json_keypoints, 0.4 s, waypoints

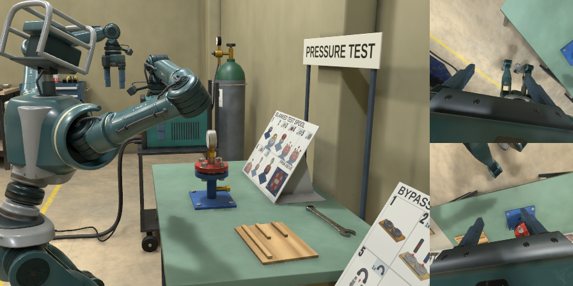R 291 -199 260, 1 0 -100, 51 86 1, 80. L 390 284 378, 0 0 -100, 0 -100 0, 110. Base. Camera -413 -1280 499, 64 74 -21, 76 -65 0
{"right": {"points": [289.5, -199.2, 379.6, 265.4, -242.2, 259.3, 315.9, -155.9, 259.9]}, "left": {"points": [390.2, 284.0, 498.1, 390.3, 218.9, 378.1, 390.2, 348.9, 378.0]}, "base": [0.0, 0.0, 0.000]}

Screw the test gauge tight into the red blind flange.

{"right": {"points": [279.5, -198.0, 361.6, 254.5, -240.8, 241.4, 304.9, -154.4, 241.8]}, "left": {"points": [390.4, 284.0, 497.9, 390.6, 218.9, 377.9, 390.5, 348.9, 377.9]}, "base": [-0.1, -0.1, 0.000]}
